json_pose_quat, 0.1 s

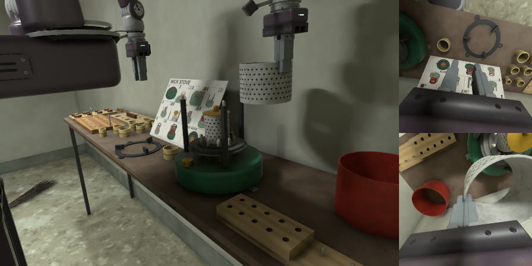R 502 -247 321, 0 -1 -100, 19 98 -1, 4. L 362 265 299, 0 0 -100, -1 100 0, 30. Base. Camera -36 -625 352, 57 77 -28, 80 -60 -6
{"right": {"position": [0.502, -0.247, 0.321], "rotation": [0.002, 0.097, 0.995, -0.004], "gripper": 0.004}, "left": {"position": [0.362, 0.265, 0.299], "rotation": [0.002, -0.004, 1.000, 0.000], "gripper": 0.030}, "base": [0.000, 0.000, 0.000]}

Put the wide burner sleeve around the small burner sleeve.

{"right": {"position": [0.476, -0.197, 0.328], "rotation": [-0.004, 0.036, 0.999, -0.001], "gripper": 0.000}, "left": {"rotation": [0.003, -0.004, 1.000, 0.000]}}
